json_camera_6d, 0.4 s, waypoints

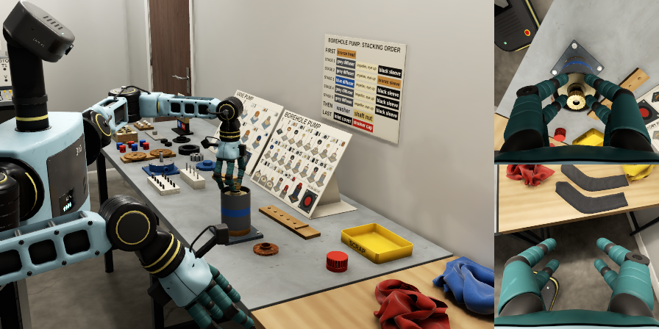R -25 227 832, 61 68 40, 27 29 -92, 56, tips 19 -36 131, 19 36 131, -19 36 131, -19 -36 131. L -50 56 1639, -1 96 30, 41 -27 87, 21, tips 19 18 131, 19 -19 131, -19 -21 131, -19 20 131. Base. Camera 708, 0 -95 -30
{"right": {"position": [-0.025, 0.227, 0.832], "rotation": [0.740, -0.672, 0.006, 0.274, 0.293, -0.916], "gripper": 0.056, "thumb": [0.019, -0.036, 0.131], "index": [0.019, 0.036, 0.131], "middle": [-0.019, 0.036, 0.131], "ring": [-0.019, -0.036, 0.131]}, "left": {"position": [-0.050, 0.056, 1.639], "rotation": [-0.912, -0.128, 0.391, 0.411, -0.267, 0.872], "gripper": 0.021, "thumb": [0.019, 0.018, 0.131], "index": [0.019, -0.019, 0.131], "middle": [-0.019, -0.021, 0.131], "ring": [-0.019, 0.020, 0.131]}, "base": [0.000, 0.000, 0.000]}

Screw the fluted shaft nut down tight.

{"right": {"position": [-0.025, 0.227, 0.832], "rotation": [0.740, -0.673, 0.005, 0.274, 0.294, -0.916], "gripper": 0.057, "thumb": [0.019, -0.037, 0.131], "index": [0.019, 0.037, 0.131], "middle": [-0.019, 0.037, 0.131], "ring": [-0.019, -0.036, 0.131]}, "left": {"position": [-0.046, 0.054, 1.644], "rotation": [-0.710, -0.215, 0.670, 0.704, -0.213, 0.678], "gripper": 0.021, "thumb": [0.019, 0.018, 0.131], "index": [0.019, -0.019, 0.131], "middle": [-0.019, -0.011, 0.128], "ring": [-0.019, 0.012, 0.128]}, "base": [0.000, 0.000, 0.000]}
